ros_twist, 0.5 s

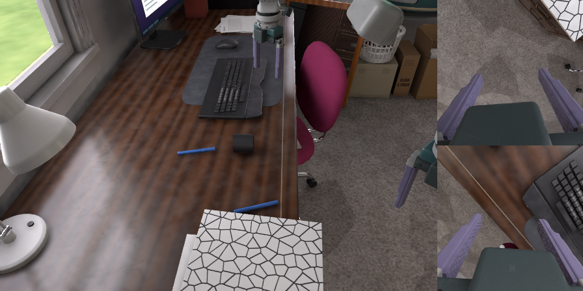R 189 -293 981, 0 0 -100, 0 -100 0, 80. L 397 296 1000, 0 0 -100, 0 -100 0, 80. Camera 872 387 1486, -44 -63 -64, -78 62 -7

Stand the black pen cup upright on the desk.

right_twist: {linear: {x: 0.000, y: 0.000, z: -0.083}, angular: {x: 0.00, y: 0.00, z: 0.00}}
right_gripper: {position: 0.080}
left_twist: {linear: {x: 0.000, y: 0.000, z: -0.083}, angular: {x: 0.00, y: 0.00, z: 0.00}}
left_gripper: {position: 0.080}
